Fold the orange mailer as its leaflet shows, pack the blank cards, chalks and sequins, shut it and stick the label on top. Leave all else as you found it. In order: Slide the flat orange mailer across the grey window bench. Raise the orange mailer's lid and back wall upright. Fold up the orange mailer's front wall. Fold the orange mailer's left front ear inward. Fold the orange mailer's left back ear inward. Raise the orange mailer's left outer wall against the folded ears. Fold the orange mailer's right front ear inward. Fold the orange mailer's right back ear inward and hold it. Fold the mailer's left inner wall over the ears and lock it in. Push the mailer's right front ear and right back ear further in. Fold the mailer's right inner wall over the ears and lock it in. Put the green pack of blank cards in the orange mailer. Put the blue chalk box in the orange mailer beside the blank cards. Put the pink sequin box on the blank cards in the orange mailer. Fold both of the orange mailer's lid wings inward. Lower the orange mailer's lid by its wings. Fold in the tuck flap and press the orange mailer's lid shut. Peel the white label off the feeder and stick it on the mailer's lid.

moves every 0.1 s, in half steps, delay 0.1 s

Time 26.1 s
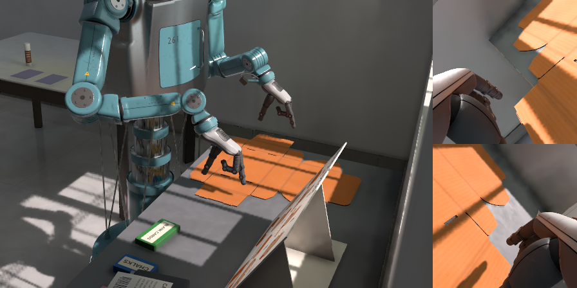C525 R515677577496600492592500461072t516487623i515604624m506544575e421631582 L560676676500600500409500542072t515512623i516394624m506456575e504650748

hold
hold
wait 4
R498502496501486498500t500507502i500495502 L500502500500514500500t500489502i499511502
R495504492504470498500t500513502i500489502 L500504500498530499500t500484501i499517499
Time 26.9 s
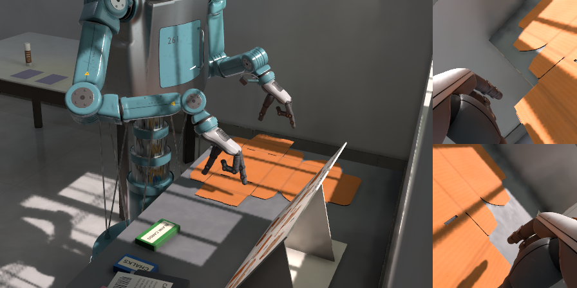C525 R515677577497600492593500464070t515489623i515604624m506543574e421631582 L560676676500600500411500545068t515510623i516397624m506456575e505649748

R494506491504464498500t500514501i500488501 L500506500497538498500t500485498i499516496
R495504492504464498500i500489496 L498506499497538498500t500489493i500512489
R495504492504464498500i500490491 L498506499498536499500t500489486i501511485
R494504491504464498500i501488484 L498506499497536501500t501490485i502510488
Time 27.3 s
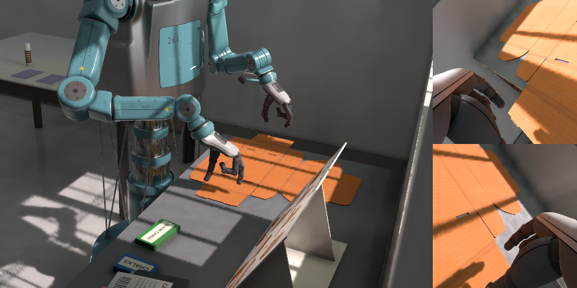C525 R514678576500600494599499490046t516504626i515587621m506543574e417625576 L560677676501600498426502567037t515490617i515420614m506456575e511646757

R494504491504464498500t500500497i501489486 L500506500496538500500t500495491i500503493
R494504491504464498500t500505493i500497493 L500506500496538500500t500495495i500502498
R496504491504464498500t500511485i500497497 L500506500497536498500t500494498i500504499m500500499
R496506491504464498500t500510484 L498506499497536498500t500499499i500501500
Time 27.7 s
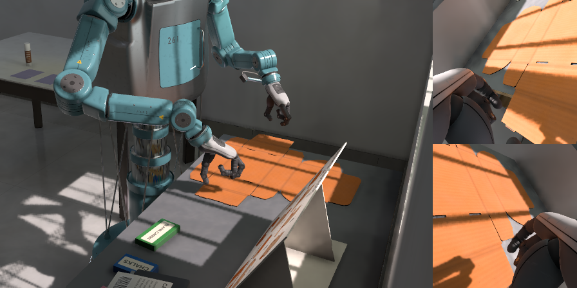C525 R513679574503600497599497516035t516511618i516577608m506543574e417620572 L560678675501600495447504584026t516482607i516425607m506456574e519641764

R494504491504464498500t500507490i500501499 L498508499497538501500t501499499
R494504491504464498500t500504501i501494499m500500499 L498508499497538501500
R494504491504464498500t500500499i500499500m501500500 L500506500497538498500m500500501
R495506492504464498500t500502498i500497499 L498506499497538498500
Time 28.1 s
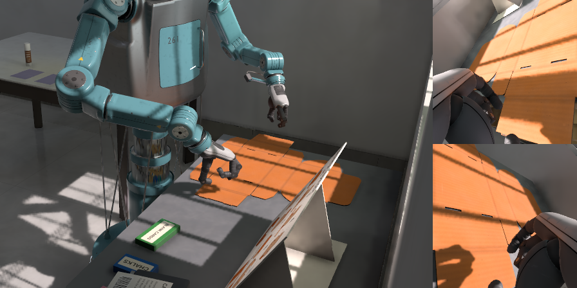C525 R511680572505600501591495540026t516518610i517573607m506543574e419618571 L559680675501600493472506596025t517481606i516425607m506456574e527635768

R495504492504464498500t500510494i501492497m500500497 L500506500497536501500
R496504491504464498500t500499499i500502501m499500500 L500506500497536501500
R495506492504464498500t500498500 L500506500498538499500
R497506493501464498500i499506502m500500502 L498506499497538498500
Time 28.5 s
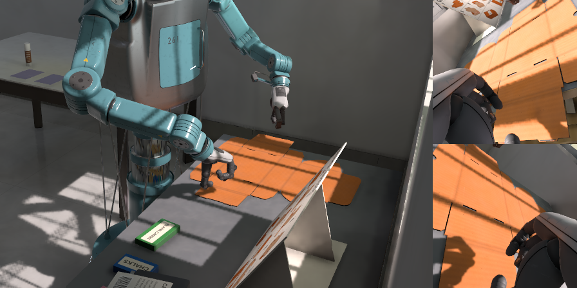C525 R510681571507600505578492562024t516520607i517573607m506543574e425619571 L559681675499600492498508600025t517481606i516425607m506456575e535630769

R497508493501464498500 L500506500496536500500
R499510495504466498500 L500510500497534501500
R498528496503476499500 L499530497498524499500
R497546498500488500500 L497548493498512499500
